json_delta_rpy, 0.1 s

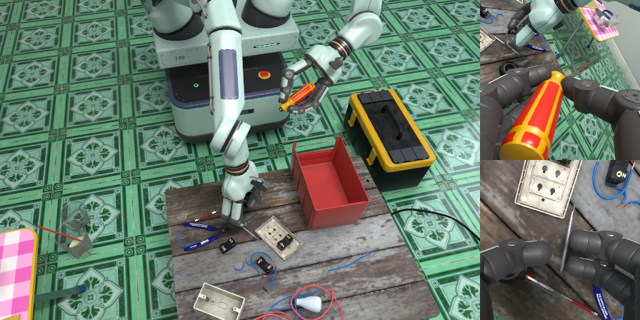R 787 -78 72, 18 11 -98, 68 -73 4, 15, tips 0 -20 159, 15 18 160, -15 18 160. L 594 75 280, 36 -81 -46, -42 -58 70, 5, tips 0 11 173, 15 -18 178, -15 -15 180. Camera 1300 -205 999, -60 13 -79, 22 98 -1

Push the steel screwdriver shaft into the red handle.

{"right": {"position": {"x": 3.7, "y": -0.6, "z": -3.9}, "rotation": {"roll": -0.9, "pitch": 1.4, "yaw": -1.8}}, "left": {"grip": 0.00}}
